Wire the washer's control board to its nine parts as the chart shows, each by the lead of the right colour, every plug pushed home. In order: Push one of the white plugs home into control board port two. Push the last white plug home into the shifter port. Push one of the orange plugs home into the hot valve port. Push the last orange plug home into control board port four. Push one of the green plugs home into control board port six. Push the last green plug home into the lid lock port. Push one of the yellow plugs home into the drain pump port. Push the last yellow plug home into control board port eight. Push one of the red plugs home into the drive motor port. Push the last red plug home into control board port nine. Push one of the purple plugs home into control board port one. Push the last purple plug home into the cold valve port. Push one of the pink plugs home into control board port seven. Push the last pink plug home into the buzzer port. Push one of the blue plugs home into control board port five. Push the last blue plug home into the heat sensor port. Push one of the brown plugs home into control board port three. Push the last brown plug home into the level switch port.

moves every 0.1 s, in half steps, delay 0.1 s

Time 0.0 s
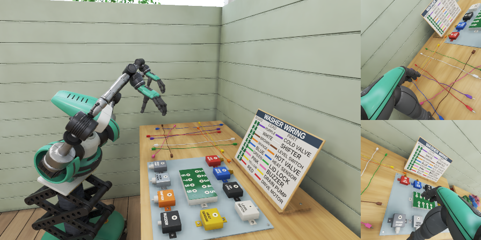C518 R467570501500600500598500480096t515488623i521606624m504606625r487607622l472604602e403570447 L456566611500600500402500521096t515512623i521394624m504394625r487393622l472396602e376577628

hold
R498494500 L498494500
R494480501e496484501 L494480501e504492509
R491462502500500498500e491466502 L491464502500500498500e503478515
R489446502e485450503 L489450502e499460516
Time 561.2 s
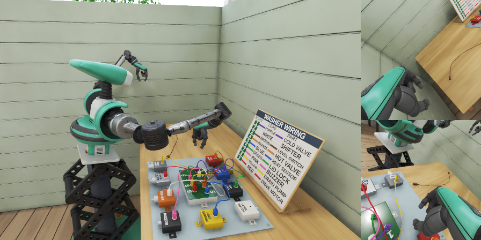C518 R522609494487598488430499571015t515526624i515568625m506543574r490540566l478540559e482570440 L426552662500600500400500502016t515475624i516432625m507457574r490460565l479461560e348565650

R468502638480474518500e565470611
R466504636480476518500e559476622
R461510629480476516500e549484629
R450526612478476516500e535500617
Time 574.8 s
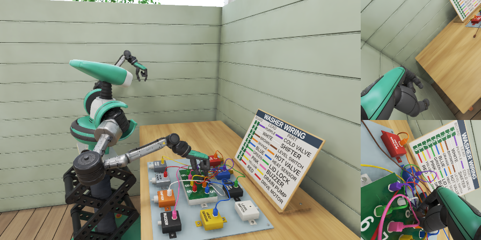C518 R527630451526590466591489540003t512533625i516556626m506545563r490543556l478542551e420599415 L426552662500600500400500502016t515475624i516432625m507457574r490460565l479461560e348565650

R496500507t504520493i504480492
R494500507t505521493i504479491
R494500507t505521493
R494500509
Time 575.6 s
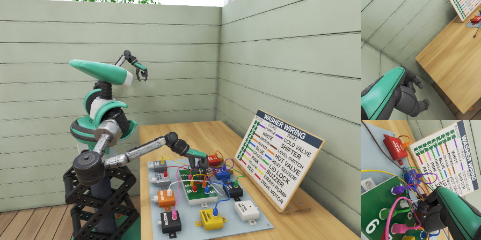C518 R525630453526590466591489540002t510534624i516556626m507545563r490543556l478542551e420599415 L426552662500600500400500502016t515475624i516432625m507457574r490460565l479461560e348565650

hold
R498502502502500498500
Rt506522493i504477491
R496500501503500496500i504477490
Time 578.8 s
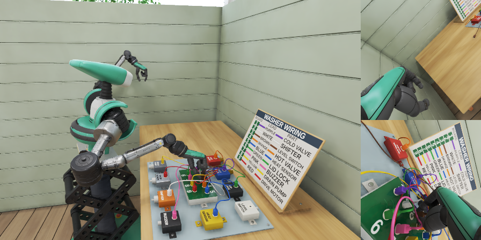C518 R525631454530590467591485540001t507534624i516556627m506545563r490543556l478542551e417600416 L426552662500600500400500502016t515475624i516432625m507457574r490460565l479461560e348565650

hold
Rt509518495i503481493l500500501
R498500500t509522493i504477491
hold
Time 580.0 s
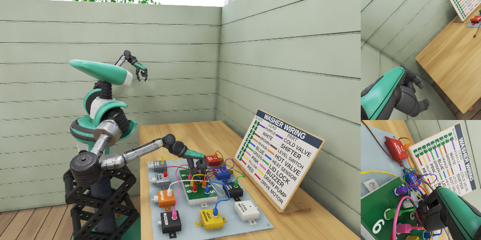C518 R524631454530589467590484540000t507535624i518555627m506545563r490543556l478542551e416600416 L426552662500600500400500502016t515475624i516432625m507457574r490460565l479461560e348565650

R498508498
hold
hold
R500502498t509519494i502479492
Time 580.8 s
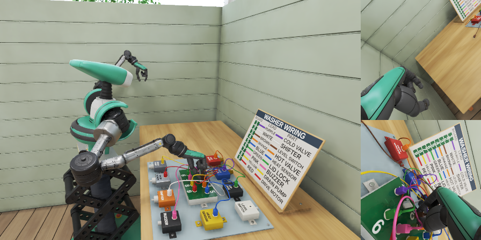C518 R524631454530589467590484540001t508533625i517554626m506545563r490543556l478542551e416600416 L426552662500600500400500502016t515475624i516432625m507457574r490460565l479461560e348565650

Rt508516496
Rt508516496
hold
Ri501487495
hold
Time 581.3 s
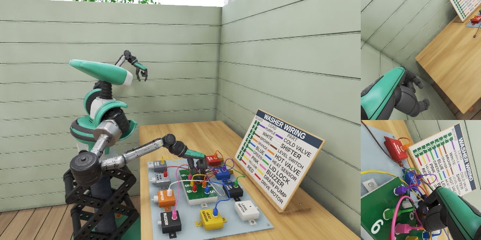C518 R525631454530589467590484540002t508532625i518554626m506545563r490543556l478542551e416600416 L426552662500600500400500502016t515475624i516432625m507457574r490460565l479461560e348565650

hold
R502500500t509520494i502483493l501500501
R504500499500500502500t509525492i503479491
Rt509526492i502479491
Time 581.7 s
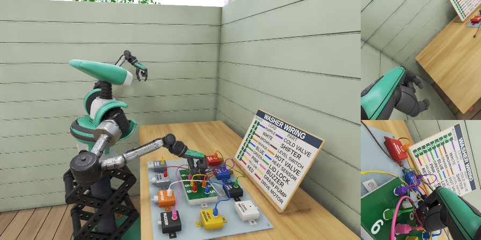C518 R525631454530589467590484540001t508532625i520552626m506545563r490543556l478542551e417600416 L426552662500600500400500502016t515475624i516432625m507457574r490460565l479461560e348565650

R500502498t509526492i500479491
R498504498t510524494i503480492l500500499
Rt510522494i504482493
R498506500t510524493i503480492
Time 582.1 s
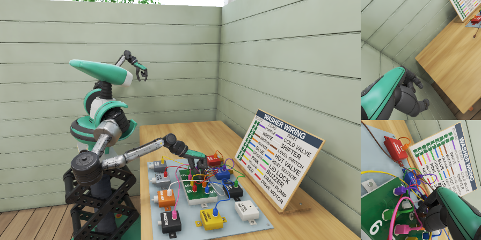C518 R525631454530590467590485540001t506532625i516553626m506545563r490543556l478542551e417599416 L426552662500600500400500502016t515475624i516432625m507457574r490460565l479461560e348565650

R498508500t510526492i504479491
Rt510527491i504478490
R499508496
hold
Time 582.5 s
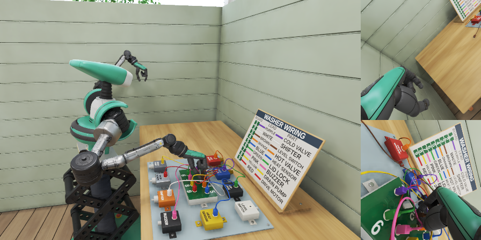C518 R525631454530589467590485540001t506533625i517553626m506545563r490543556l478542551e417600416 L426552662500600500400500502016t515475624i516432625m507457574r490460565l479461560e348565650

hold
hold
R498502498503494496500t511522493i503479491
R498500500504488493500t510520495i502481493
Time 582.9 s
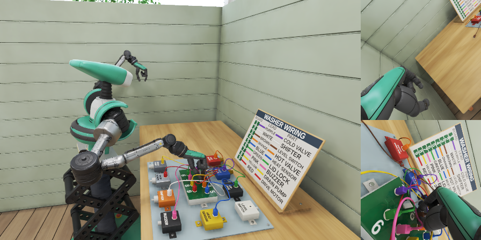C518 R525631454530589467590484540000t506534625i517554626m506545563r490543556l478542551e416600416 L426552662500600500400500502016t515475624i516432625m507457574r490460565l479461560e348565650

R496498499504482489500t510519495i502483493
R496500499505480487500t510518495i503484494e465480503
R496500499505482487500t510517496e465470499
R496500499502486488500i503485495e476466499
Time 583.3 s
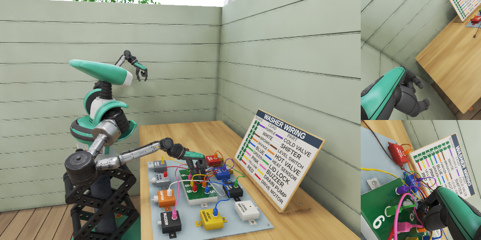C518 R524631454540588474583476550001t506534625i517554626m506545563r490543556l478542551e409596416 L426552662500600500400500502016t515475624i516432625m507457574r490460565l479461560e348565649

R498500500502490492500t510516496
Re493478496
Rt510515497i500486495
hold
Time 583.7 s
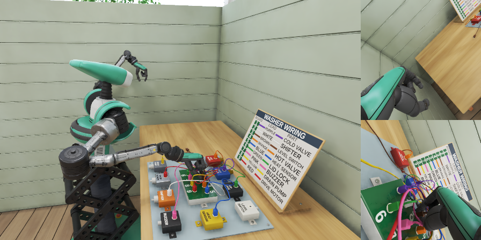C518 R524631454545586478579473555000t506534625i519553626m506545563r490543556l478542551e407592416 L426552662500600500400500502016t515475624i516432625m507457574r490460565l479461560e348565649

Rt509512497i499489496l500500501
Rt509514497m500500501r500500501
Rt510515497i500488496
Rt510517496i501488496
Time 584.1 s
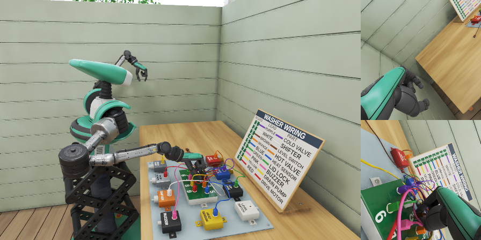C518 R524631455545586478579472555001t505532625i517552626m506545563r490543557l478542551e407592416 L426552662500600500400500502016t515475624i516432625m507457574r490460565l479461560e348565649

Rr500500499
Rt510519496i502487496m500500499
Rt511524494i503482493
R500500502t511527492i504478491
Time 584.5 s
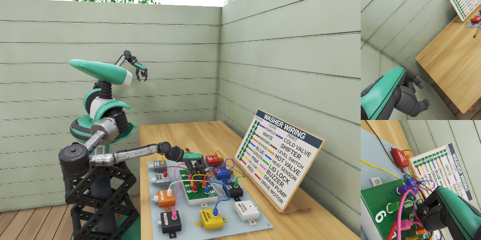C518 R524631454545586478579472555001t505532625i517553626m506545563r490543556l478542551e407592416 L426552662500600500400500502016t515475624i516432625m507457574r490460565l479461560e348565649

hold
R500502502t511524492i502480491l501500499
R498504502t512519495i502485494r499501499
R498506500t512517496i502487495
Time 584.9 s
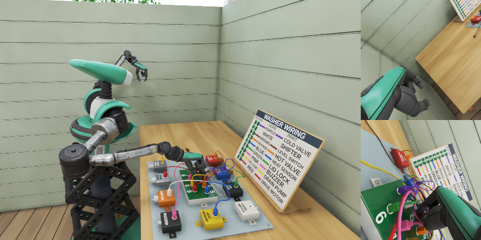C518 R524631455545586478579472555000t503534624i517552626m507545563r490543556l478542551e407592416 L426552662500600500400500502016t515475624i516432625m507457574r490460565l479461560e348565649

R498508500t512518496i501484494
R498510500t512518496i498483493e500494500
R498510500t512520494i501479491e502486498
R500510498t513524493i504478491e505480497
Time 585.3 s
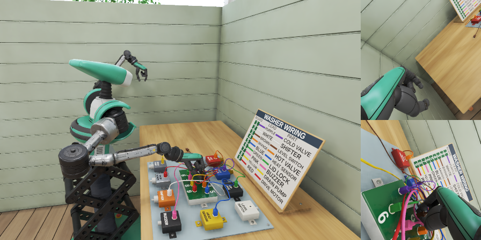C518 R524632455546586478579472555000t503535624i516553626m506545563r490543555l478542551e407591415 L426552662500600500400500502016t515475624i516432625m507457574r490460565l479461560e348566650

Rt513526492i504476490
R500506498
hold
hold
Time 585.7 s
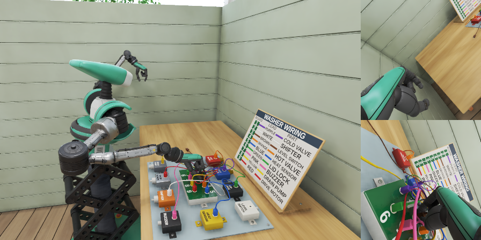C518 R524632455546586478579472555000t502535624i517551626m506545563r490543555l478542551e408589415 L426552662500600500400500502016t515475624i516432625m507457574r490460565l479461560e348565649

hold
R500502498500500500500
R500500500t514521494i502483492m500500501r500499502l500500501
Rt513509498i500499499m500499506r500498504l501497503
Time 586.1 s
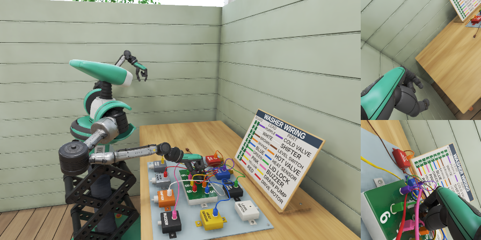C518 R524632455545586478579472555000t502535624i518551626m506545563r490543556l478542551e408589415 L426552662500600500400500502016t515475624i516432625m507457574r490460565l479461560e348565650

R500498498502500500500t511497500i498513501m500501508r500498508l501498507
R502492498504502509500t511493500i496515500m500499509r500499505l501498507
R507486497506504522500t512493500i497511498m500500506
R509480496506506530500t509494500i497508498m500499504r500500502l500499502
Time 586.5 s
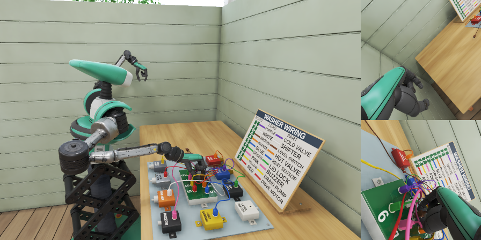C518 R524631455539590480581477553009t513530624i516564626m507544573r490541562l479539558e410585414 L426552662500600500400500502016t515475624i516432625m507457574r490460565l479461560e348565650

R508476491507508534500l500500502e547472489
R506478493508508530500r500500502e546486495
R505480495507506526500t499500500i498502500r500500502
R505486495505504524500t497502500i499500500
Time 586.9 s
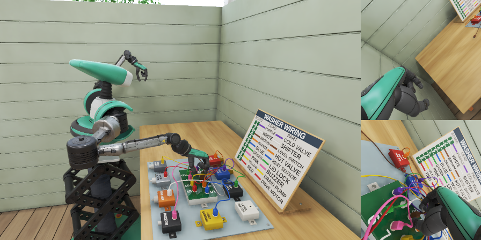C518 R524628454518597483587492548014t519527624i515568624m507544574r490541565l478539560e419581413 L426552662500600500400500502016t515475624i516432625m507457574r490460565l479461560e348565650

R505484495506504520500
R505492497503502513500i499499501r500499501
R502496498t499501500i499499501
Ri500497501
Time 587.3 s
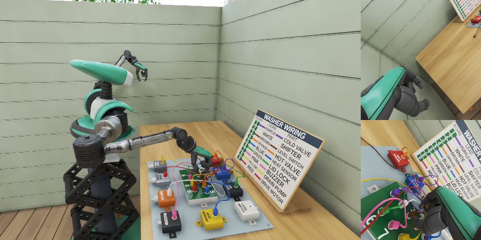C518 R525626453508599485588500547012t516529624i515568625m507544574r490540566l478539560e424580412 L426552662500600500400500502016t515475624i516432625m507457574r490460565l479461560e348565650

hold
hold
hold
R498498500501500496500i501497500
R498498500503500495500t500503501i501494500
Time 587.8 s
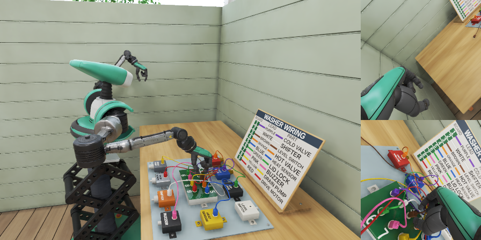C518 R525626453508598485588500547010t515529624i515565626m507544574r490540566l478539560e423580412 L426552662500600500400500502016t515475624i516432625m507457574r490460565l479461560e348565650

R496498499504500493500i501494500
R496500499504500493500t500504500i501494500
R498500500504500493500t499506500i500496500
R500500498504498493500t500504499i500496499
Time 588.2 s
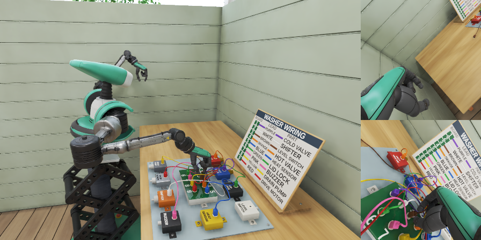C518 R524625453513598487588494547003t515532625i516558626m507544574r490540566l478539560e420581413 L426552662500600500400500502016t515475624i516432625m507457574r490460565l479461560e348565650

R500502498t501512497i502489496m500500498r500500498l501500498
R500504498t500501500i500498500m499500500r500501500l501500500
R500508500t500506498i501494498m500500499r500500499l500500499
R498512500m500500498r500501498l500500498
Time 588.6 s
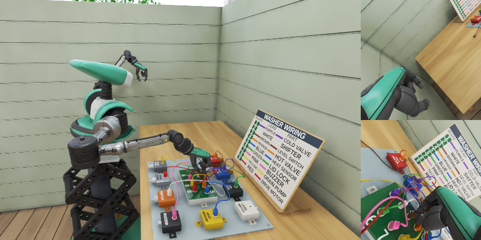C518 R525626453516598489587491548000t515538624i517554625m506544574r490540565l479539559e419581413 L426552662500600500400500502016t515475624i516432625m507457574r490460565l479461560e348565650

R498516500t501506498m500500497r500500497
R498518498m500500497r500500497l501500497
Rt501506499i501493498m500500497r500500497
Rt502507498m500500497r500500497l501501498
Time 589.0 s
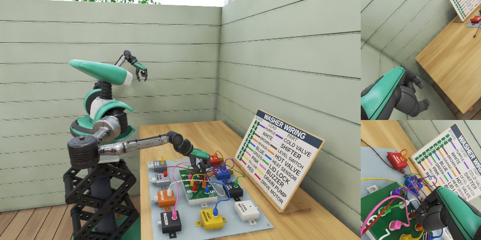C518 R524627453517598489587491548000t514539623i517554625m506544571r490540562l479539556e418581413 L426552662500600500400500502016t515475624i516432625m507457574r490460565l479461560e348565650

Rt502508498i501491497m500500497l500500498
Rt502507498m500500497r500501497l500500498
Rt502505499i501494498m500500497l500500498
R501514496502500498500t502503500i501496499l500501498
R499520496506500491500t502501500i501497499r500501500l500501499
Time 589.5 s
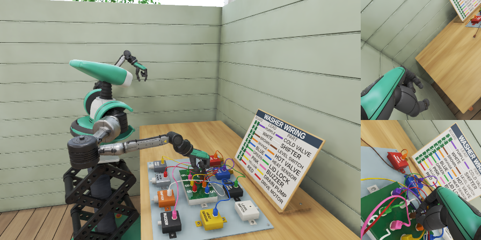C518 R524627453517598489587490548000t514539623i516553625m506544566r490541558l479540553e418581413 L426552662500600500400500502016t515475624i516432625m507457574r490460565l479461560e348565650

R497526495506500491500i500498499m500500501r500500501l500501501
R499532496502500498500t502500500m500500503r500500502l501500502
R503534496499500506500t503498501i500498500m500500504r500499503l501499503e506506499
R507532495498502510500t504499501i501496499
